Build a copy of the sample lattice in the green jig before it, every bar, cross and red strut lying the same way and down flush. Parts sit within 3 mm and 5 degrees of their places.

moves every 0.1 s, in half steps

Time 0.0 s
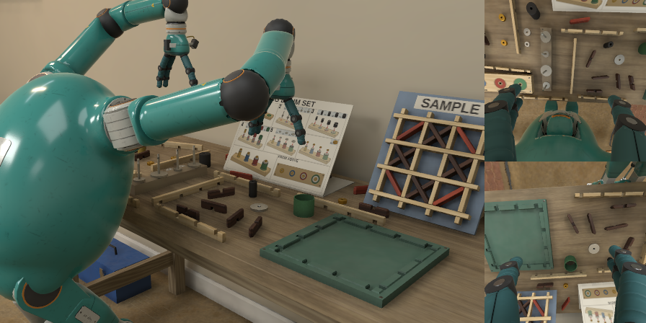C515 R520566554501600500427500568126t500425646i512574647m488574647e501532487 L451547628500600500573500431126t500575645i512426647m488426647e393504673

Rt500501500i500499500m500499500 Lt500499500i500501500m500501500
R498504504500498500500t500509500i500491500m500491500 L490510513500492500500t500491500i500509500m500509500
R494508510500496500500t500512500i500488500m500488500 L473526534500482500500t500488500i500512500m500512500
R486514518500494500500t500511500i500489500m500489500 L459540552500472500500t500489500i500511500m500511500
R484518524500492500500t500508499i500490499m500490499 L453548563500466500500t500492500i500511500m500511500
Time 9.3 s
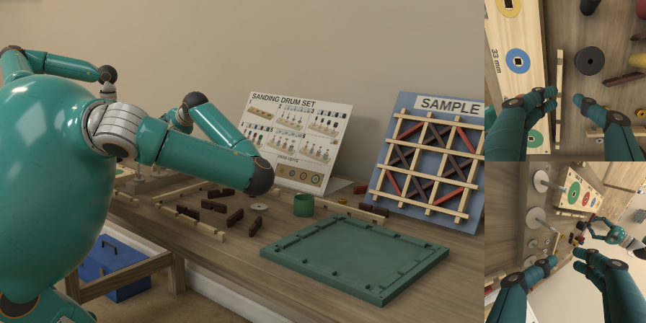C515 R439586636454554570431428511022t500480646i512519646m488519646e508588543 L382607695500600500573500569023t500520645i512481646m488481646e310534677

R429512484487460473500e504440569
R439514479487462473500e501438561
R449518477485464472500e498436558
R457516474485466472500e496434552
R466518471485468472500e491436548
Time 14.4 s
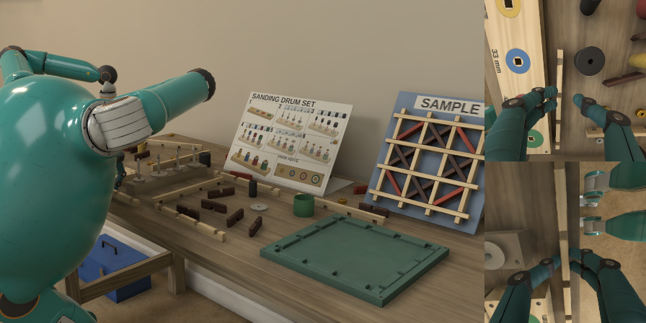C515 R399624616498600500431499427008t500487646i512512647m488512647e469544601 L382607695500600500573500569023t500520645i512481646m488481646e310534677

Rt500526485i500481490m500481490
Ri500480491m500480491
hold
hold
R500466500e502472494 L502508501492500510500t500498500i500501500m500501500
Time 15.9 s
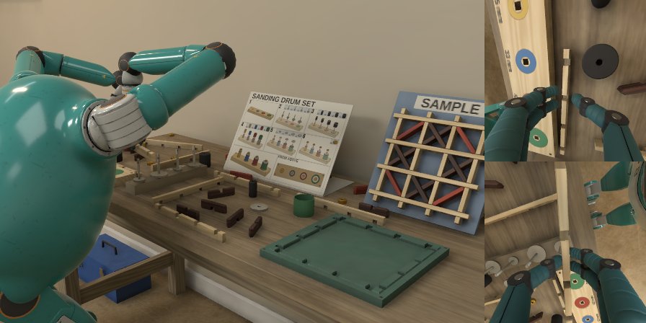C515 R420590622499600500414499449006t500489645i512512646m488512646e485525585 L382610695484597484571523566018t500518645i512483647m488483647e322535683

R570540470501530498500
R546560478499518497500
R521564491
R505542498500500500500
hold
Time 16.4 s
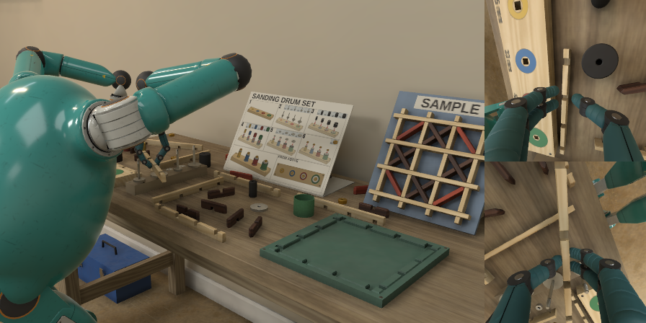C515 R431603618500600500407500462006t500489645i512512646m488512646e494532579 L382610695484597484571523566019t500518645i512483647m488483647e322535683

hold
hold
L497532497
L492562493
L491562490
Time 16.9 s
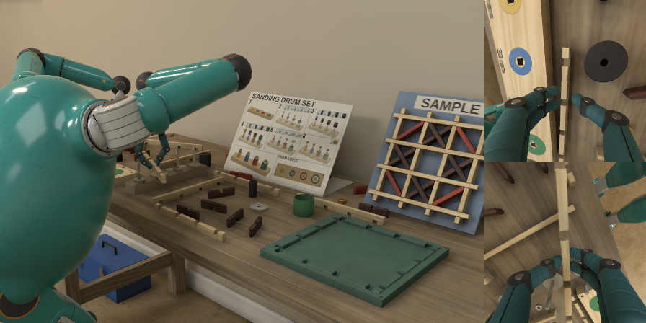C515 R431603618500600500407500462006t500489645i512512646m488512646e494532579 L381617694483597484571523566019t500518645i512483647m488483647e322537684

Rt500524487i500480490m500480490 L494544493t500496500i500505500m500505500
L495528496t500495500
L497518497i500506500m500506500
L499510497500498500500t500495500i500506500m500506500
L498504499t500501500i500506500m500501500
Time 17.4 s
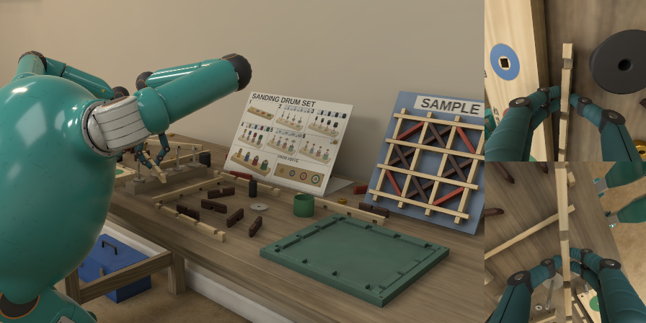C515 R431603618500600500407500462006t500489645i512512646m488512646e494532579 L380624693484597484571523567009t500514646i512488647m488488647e323539684

Lt500491496i500507497m500507497
Lt500482491i500514493m500514493
Lt500474485i500519489m500519490
Lt500475486i500518490
Li500518491
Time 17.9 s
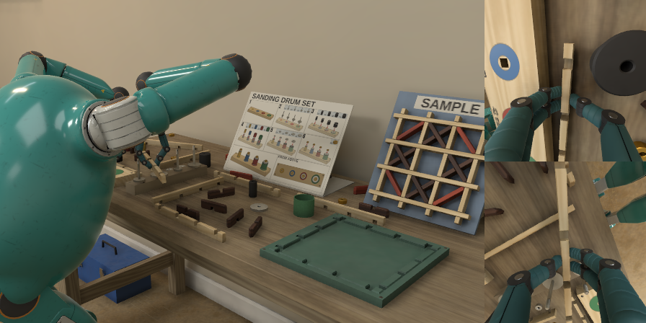C515 R431603618500600500407500462006t500489645i512512646m488512646e494532579 L380625693484597484571523567006t500513644i512490646m488490646e323539684

hold
hold
R511500472 L505468504
R523500444e528492458 L513436510
R535500426e536488439 L531414513503500497500
R548500420500502500500e543492420 L547408511504500495500
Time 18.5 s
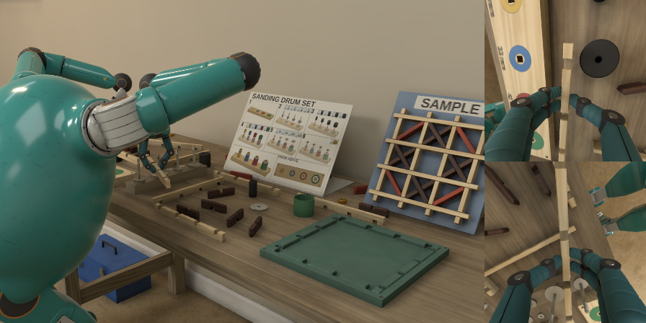C515 R437603605500600501407501462006t500489645i512512646m488512646e499531570 L385610695485598486571521567006t500513644i512490646m488490646e323536684

R567500432497508501500e548500405 L565414509510498491500
R584498454497516501500 L578424506514496486500
R593498484498520499500 L586434505515496485500
R597502512498524499500 L592442503515496485500e550474503
R597502527500526500500 L595444504512496487500
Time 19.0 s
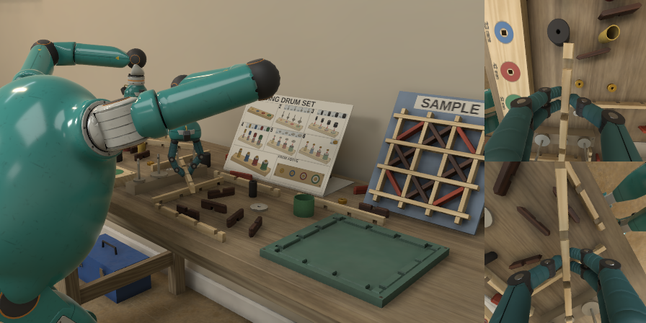C515 R461603600500600500402499479006t500489645i512512646m488512646e510532546 L407591697498600498570503571006t500513644i512490646m488490646e333530685

R597500533501524498500 L594446504507496492500
R596500535499524497500 L584452502
R596500535499524497500e503504488 L566462501501498498500
R593500536501526498500e501500492 L537480500
R593500536501526498500 L511492500
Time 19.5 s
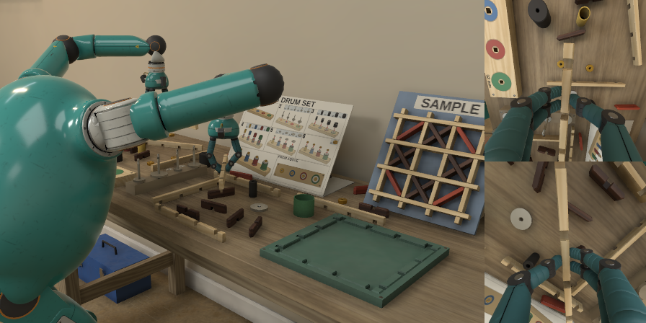C515 R488603610500600499400500503006t500489645i512512646m488512646e511535540 L425581698500600500569500573006t500513644i512490646m488490646e351526685

R593498536501524498500
R592498533501524498500
R581502529501522498500
R564502524501516498500
R536500513501510498500
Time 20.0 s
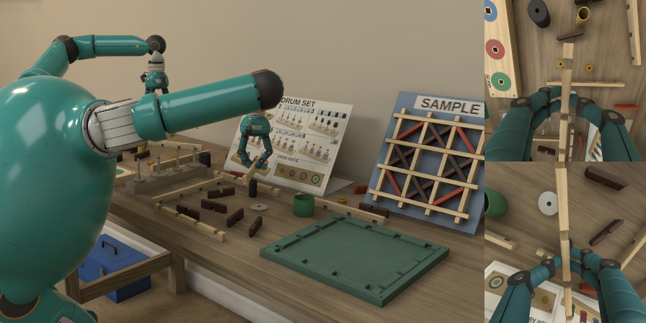C515 R509603618500600499402500522006t500489645i512512646m488512646e512538544 L425581698500600500569500573006t500513644i512490646m488490646e351526685

hold
hold
hold
B500500499
B502497492
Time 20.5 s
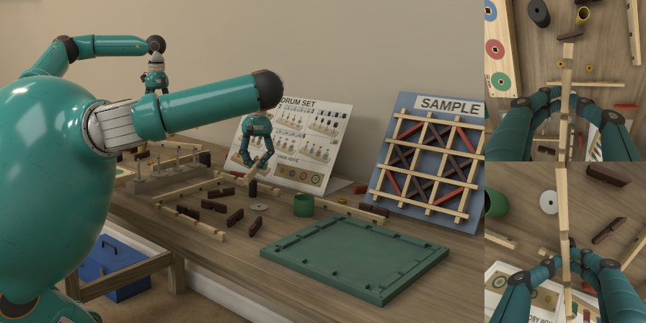C515 R510603618501600500403501523006t500489645i512512646m488512646e512538544 L425581698500600500569500572006t500513644i512490646m488490646e351526685

B505491480
B508484465
B510478452
Rt500523488 B512473442
B513470434
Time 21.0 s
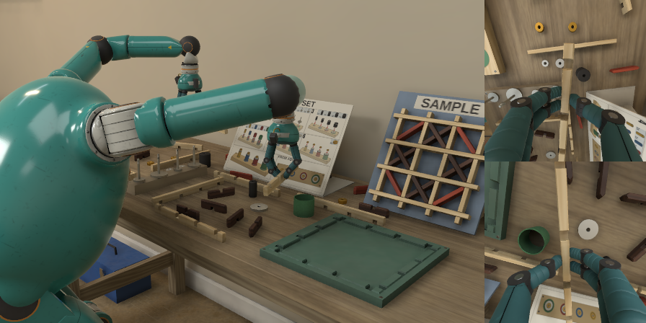C515 R530603590501600500408501539006t500489645i512512646m488511646e519538521 L460581683500600500580500560006t500513644i512490646m488490646e380526684

R500500500 B513468429
B514468428
B514468431
B513471436
B511475443
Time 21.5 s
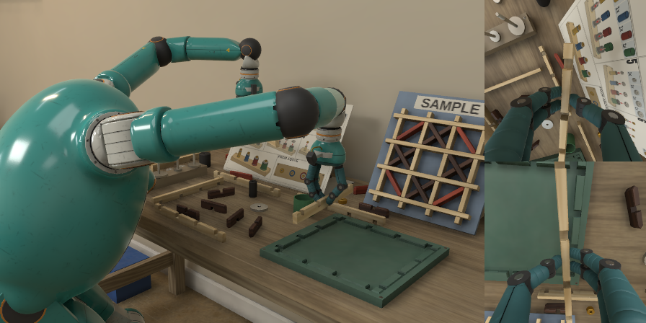C515 R552604541500600500421500562006t500489645i512511646m488511646e522538477 L508581649500600500593500537006t500513644i512490646m488490646e432526670

L497500501 B509480454
B507485467
B504491481
hold
hold
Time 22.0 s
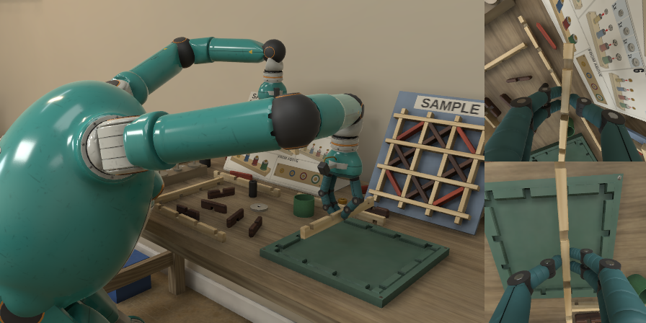C515 R555603524500600500427500568006t500489645i512511646m488511646e520538458 L522581635500600500596500529006t500513644i512490646m488490646e451526661

hold
hold
hold
hold
hold
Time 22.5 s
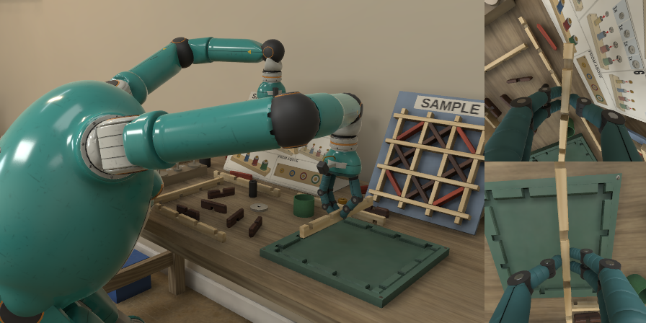C515 R555603524500600499427501568006t500489645i512511646m488511646e520538459 L521581635500600500596500529006t500513644i512490646m488490646e451526661

R507518505503500503500
R513536510506500507500
R514544512506500507500
R514540512507500505500
R508524507
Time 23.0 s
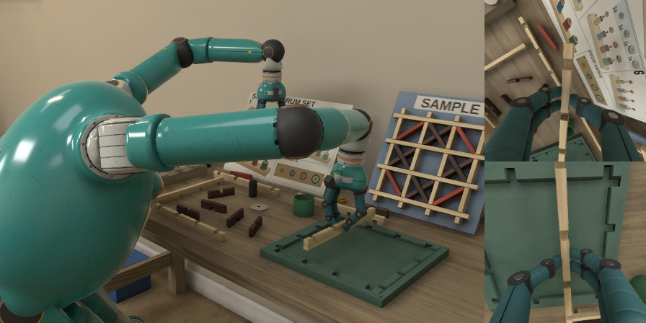C515 R558613527495600504427493568006t500489645i512511646m488511646e522544461 L521581636500600500596500529006t500513644i512490646m488490646e451526661

hold
R500500500
hold
R500504500502500501500
R500518500505500498500
R500532500508500497500
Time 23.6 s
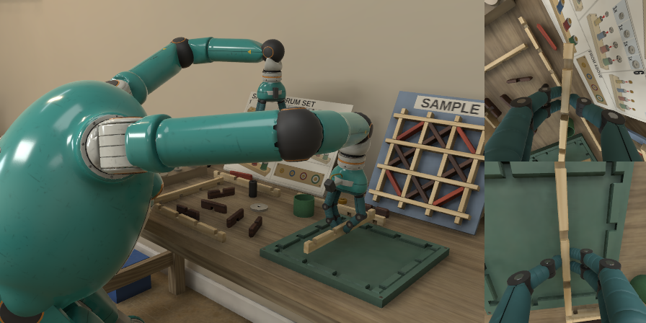C515 R558615527496600506427493568006t500489645i512511646m488511646e522545461 L521581636500600500596500529006t500513644i512490646m488490646e451526661

R498530499507500499500
R498522499
R498512499
R498506499
R498506499497500501500
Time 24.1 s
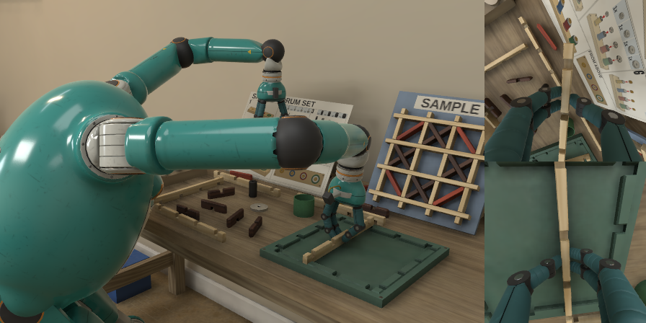C515 R558620527496599509427491568006t500489645i512511646m488511646e522548459 L521581636500600500596500529006t500513644i512490646m488490646e451526661

R500510500496500505500
R502508501497500503500
hold
hold
Rt500518492i500484493m500484493
Rt500506498i500494498m500494498
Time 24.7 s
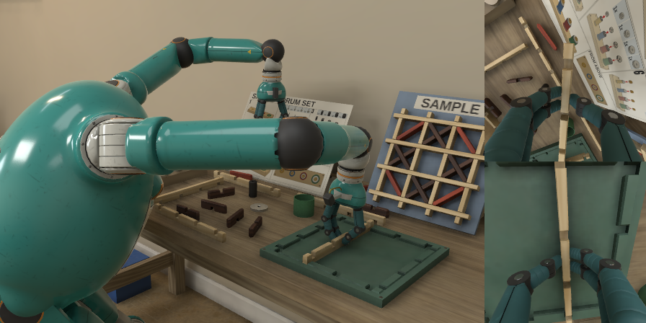C515 R558621527495600507427491568006t500488645i512511646m488511646e523549461 L521581635500600500596500529006t500513644i512490646m488490646e451526661

R503500499t500499500i500501500m500501500
Rt500498500i500502500m500502500
Rt500497500i500503500m500503500
R500494500t500501500i500499500m500499500
R497466501t500496500i500504500m500504500e499480502
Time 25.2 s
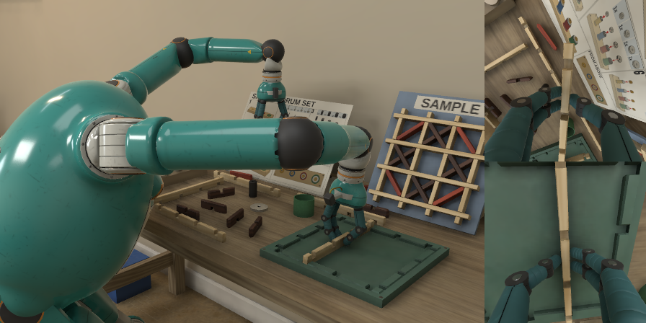C515 R558621527495600507427491568012t500485645i512514647m488514647e523549461 L521581635500600500596500529006t500513644i512490646m488490646e451526661

R492440503500498500500t500495500i500505500m500505500e494464498
R467442512500488500500
R438458524501476498500t500497500
R423480529501468498500t500498500
R423488529501464498500
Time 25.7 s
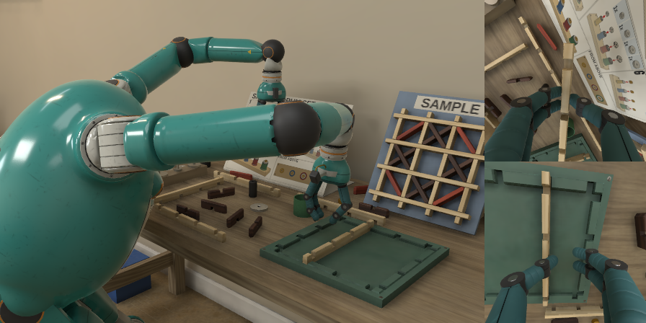C515 R546609531495600507417492556022t500480645i512519647m488519647e521542459 L521581635500600500596500529006t500513644i512490646m488490646e451526661

R423496529499462497500
R423500531499462497500e504490512
R421500530499462497500e505492519
R423500531499462497500e508496523
R423502529499462497500e509496530
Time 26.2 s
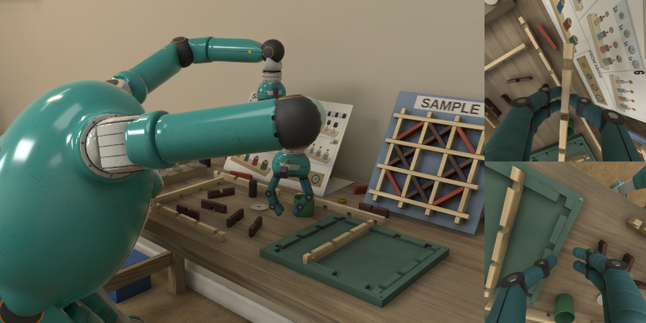C515 R525608539497600504403496522023t500479645i512519647m488519647e522540463 L521581635500600500596500529006t500513644i512490646m488490646e451526661

R421502530501462498500e510496534
R421500530500462500500e509496541
R423500529498462499500e511496548
R423500529499462497500e508496553
R421502530499462497500e508496559
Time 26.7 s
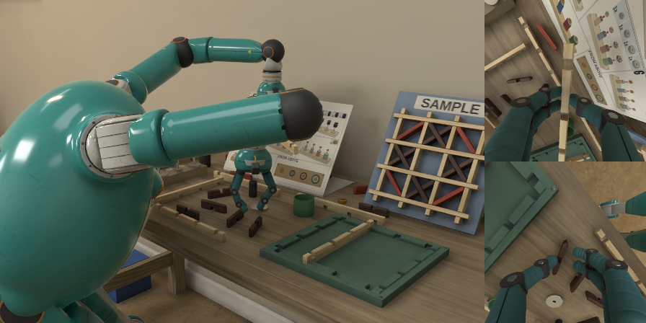C515 R503609547499600502401499486023t500479645i512519647m488519647e524539475 L521581635500600500596500529006t500513644i512490646m488490646e451526661

R421500530498464499500e505496567
R423500531498464499500e502496570
R423500531498462499500e499494575
R421502528498462499500
R421502528500462500500
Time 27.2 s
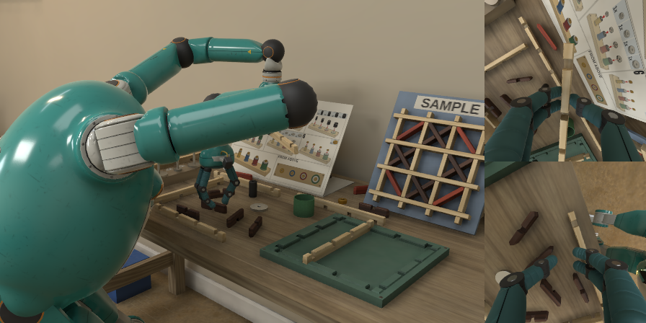C515 R481609555500600500412500452023t500479645i512519647m488519647e524537495 L521581635500600500596500529006t500513644i512490646m488490646e451526661

R423500529500462500500
R428500529499466502500
R438500524499470502500
R462502513502482501500
R488500504502494501500
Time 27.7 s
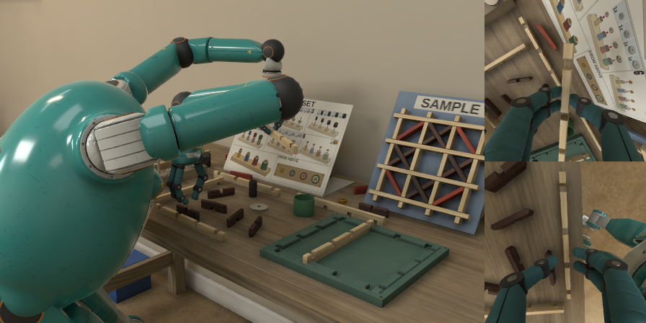C515 R464609561500600500430500429023t500479645i512519647m488519647e520538513 L521581636500600500596500529006t500513644i512490646m488490646e451526661

hold
R502500501
hold
hold
R497536501e501518509
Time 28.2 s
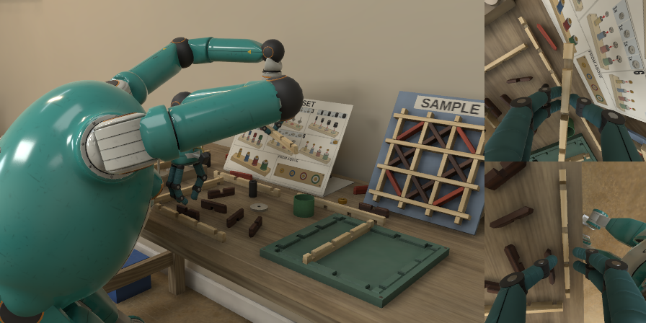C515 R464610562500600500430500429023t500479645i512519647m488519647e520538513 L521581635500600500596500529006t500513644i512490646m488490646e451526661

R497566501i500499500m500499500e503538514 Lt500476488i500519491m500519491
R497564501t500505499i500496499m500496499e504538512
R498544499t500503500i500496500m500496500
R500528500t500505500i500495500m500495500
R500520500t500504500i500496500m500496500
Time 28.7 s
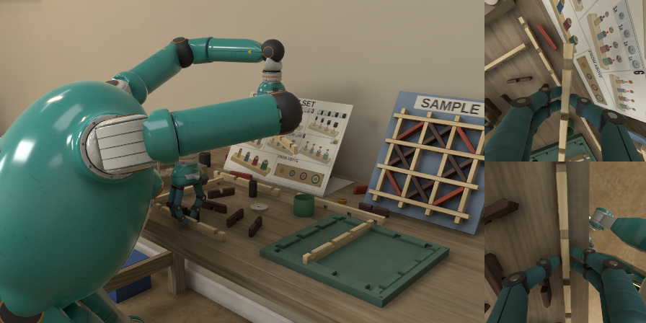C515 R463623562500600500430500429014t500484645i512515647m488515647e520546516 L521581635500600500596500529006t500513645i512490646m488490646e451526661

R500510500t500504500i500495500m500495500
Rt500504500i500495500m500495500
Rt500499500i500495500m500495500
Rt500506498i500496498m500496498
Rt500516493i500489495m500489495
Rt500526486i500483491m500483491
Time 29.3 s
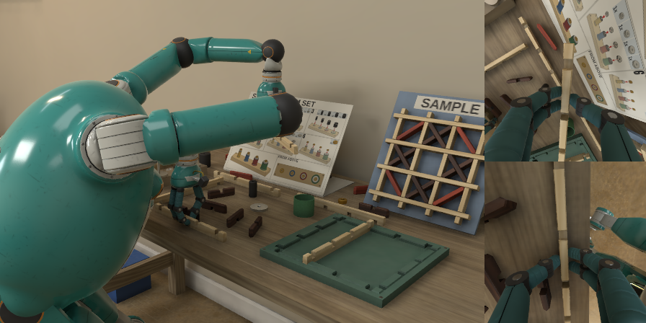C515 R463624562500600500430500429008t500486645i512511646m488511646e520547516 L521581635500600500596500529006t500513645i512490646m488490646e451526661

Rt500525486i500482491m500482491
Rt500525487i500481491m500480491
Rt500524487
hold
R500494500m500480490 L502502496500502500500
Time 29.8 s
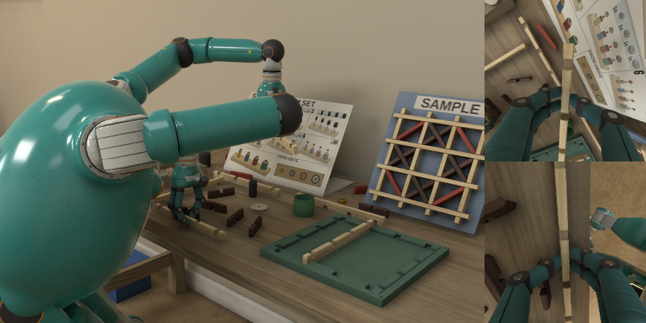C515 R463624562500600500430500429006t500488644i512511646m488511646e520547516 L521581635500600500596500529006t500513645i512490646m488490646e451526661

R500468500 L505518483500510500500
R505438498 L508536464500518500500
R525424486500502500500 L512548449500526500500
R548426472500506500500 L516556440500532500500
R567446463499520502500 L519560437500534500500
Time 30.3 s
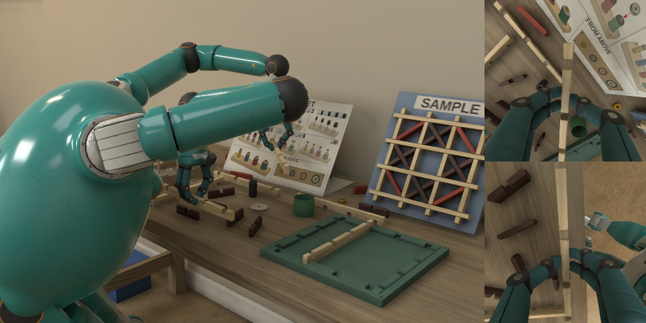C515 R471607558500600500427500432006t500488644i512511646m488511646e522538507 L525593623500600500600500507006t500513645i512490646m488490646e457530658

R575470459499532502500e513478404 L517558438498532499500
R578486456500536500500 L513550447498528499500
R580494457498538499500 L510540459500524500500
R581498455498538499500 L506524474
R581500455498538499500 L503508493
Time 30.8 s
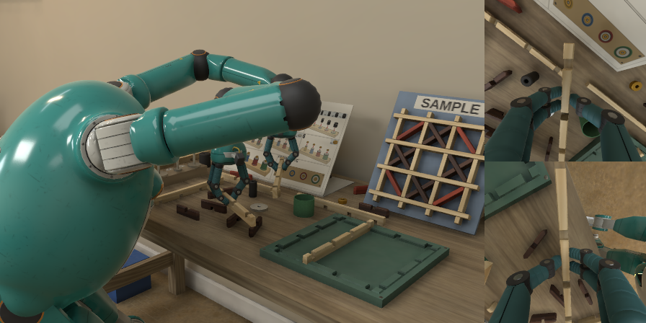C515 R493604546499600500408499461006t500488644i512511646m488511646e524535481 L528604612500600500599500487006t500513645i512490646m488490646e466535653

R581498455499538497500 L500500500498500499500
R580498457501538498500
R580498457500538500500
R581500455498538499500e483496446
R581500455499538497500
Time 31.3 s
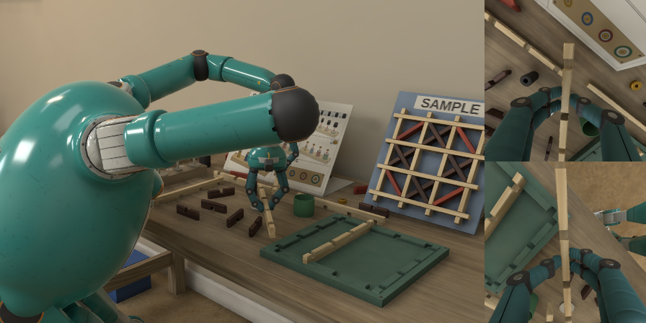C515 R516604534499600500400499497006t500488644i512511646m488511646e521536461 L528604612500600499599500486006t500513645i512490646m488490646e466535654

R580498457501536498500
R579498455500536500500
R581498455498538499500
R581500455499540497500t500523488m500477489 Li500521490m500515493
R580500457499540497500 L499500502500502500500t500475487i500519491m500517492
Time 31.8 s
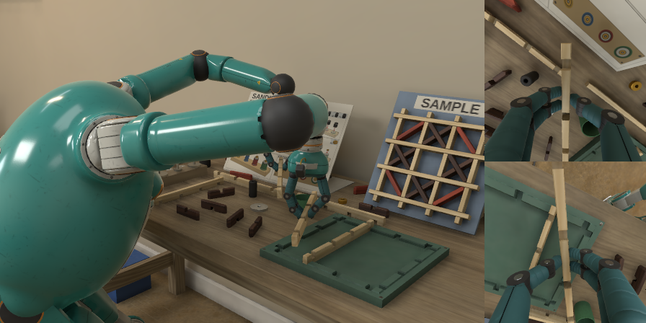C515 R538604522500600500406500533006t500488644i512511646m488511646e517538451 L528604612500600500599500487006t500513645i512490646m488491646e466535654

R580498457499538497500
R578498456500536500500e496496494 L500500500
R573500459500534500500e499500497
R561498467499528497500e503504503
R534500481499516497500e500500500
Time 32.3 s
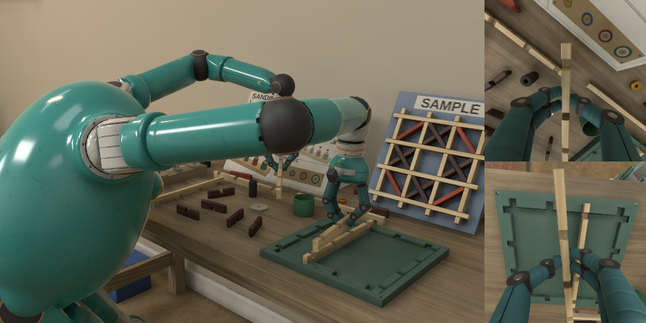C515 R557603512500600500420500560006t500488644i512511646m488511646e516539450 L528604612500600500599500486006t500513645i512490646m488491646e466535654

R510498496501506498500
hold
Ri500480490m500479490
R500500500
hold
B502499495
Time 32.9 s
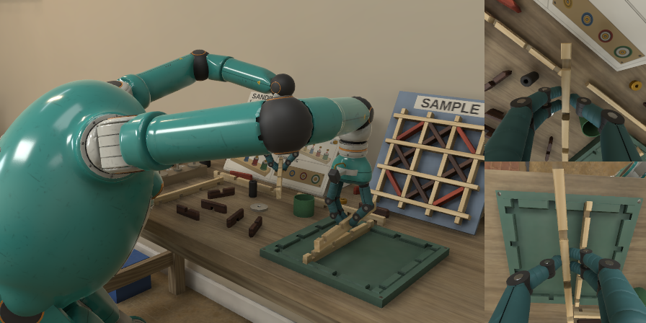C515 R558603512500600500420500561006t500488644i512511646m488511646e516538449 L528604612500600500599500486006t500513645i512490646m488491646e466535654

B507494482
B512489467
B514487462
B511490470
hold
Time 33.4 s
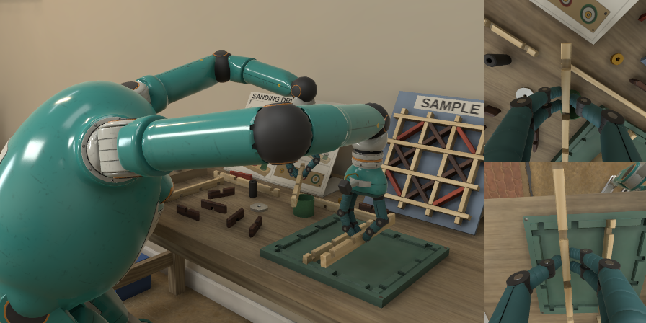C515 R562604492500600500427500568006t500488644i512511646m488511646e513538435 L542604596500600500597500476006t500513645i512490646m488491646e484535644

hold
hold
hold
R503502497499500502500
hold
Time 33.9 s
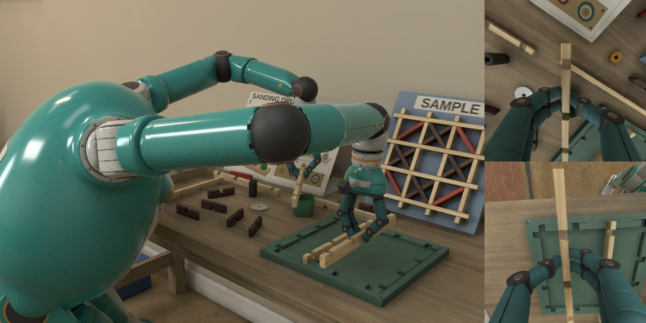C515 R561603493500600500427500569006t500488644i512511646m488511646e513538436 L542604596500600500597500476006t500513645i512490646m488491646e484535644

hold
hold
hold
L502500494500502500500
L508500469500510500500
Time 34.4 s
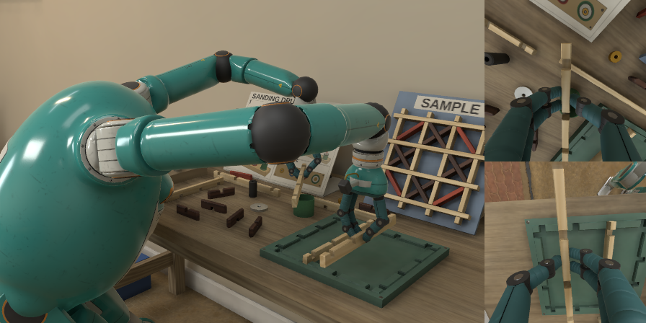C515 R561603493500600500427500569006t500488644i512511646m488511646e514538436 L542604596500600500597500475006t500513645i512490646m488491646e484535643

L516502440500520500500
L523502417503528503500
L527502403506532507500
L530504395507534509500
L530506395509534510500
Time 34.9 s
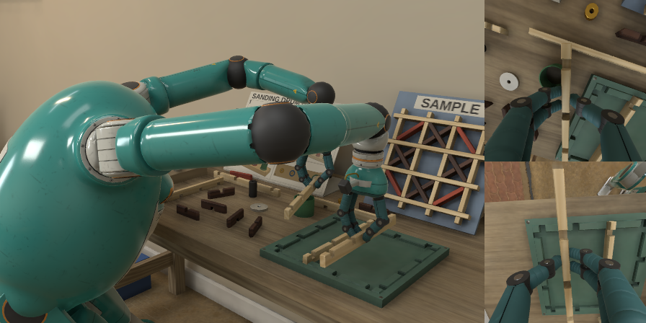C515 R561603493500600500427500569006t500488644i512511646m488511646e514538436 L548604573495600504587506451006t500513645i512490646m488491646e498538623

L526512398507534509500
L524520404505532509500
L518536425502522505500
L511546453499512502500
L506532479
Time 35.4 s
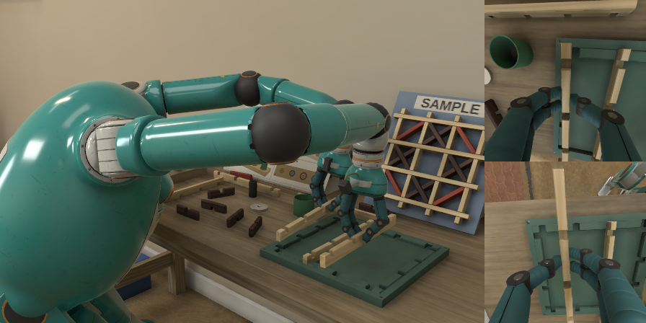C515 R561603493500600500427500569006t500488644i512511646m488511646e514538436 L554612551490599509572514432006t500513645i512490646m488491646e505546596

hold
hold
L499500502
L499502502498500499500
L503514503491504501500
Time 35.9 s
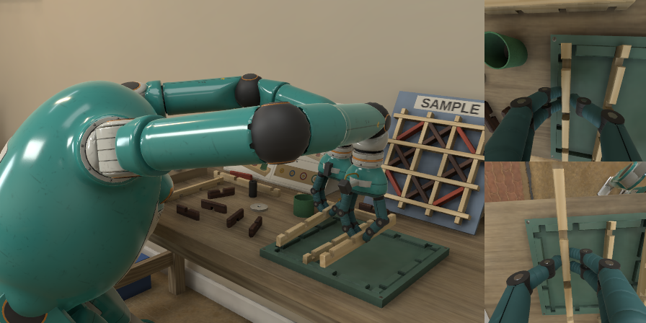C515 R561603493500600500427500569006t500488644i512511646m488511646e514538436 L554614550490599509572513432006t500513645i512490646m488491646e505547596

L506526507484508502500
L504524506487506501500
L501516503
L499514497
L500516500
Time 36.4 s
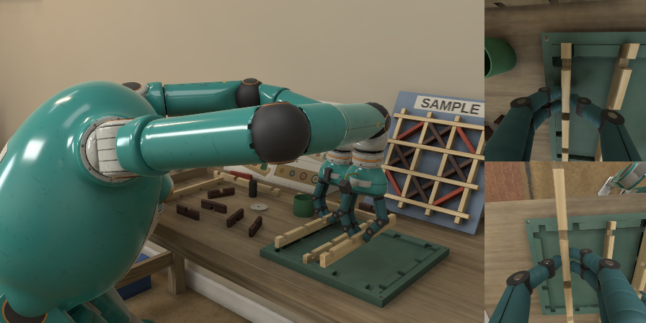C515 R561603493500600500427500569006t500488644i512511646m488511646e514538436 L555619551490600501569508428006t500513645i512490646m488490646e505551600

L501512503
L503506503
L502506501503500499500
L498506499503500497500
L498506499503500497500
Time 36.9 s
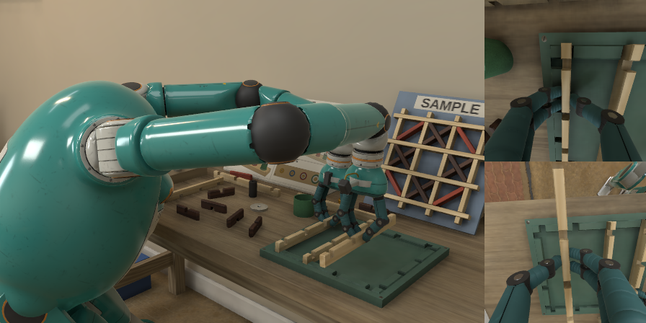C515 R561603493500600500427500569006t500488644i512511646m488511646e514538436 L555621551491600502569508428006t500513645i512490646m488490646e505551600

Rt500522489
hold
hold
Lt500487494i500510496m500509496
Lt500501500i500501500m500501500
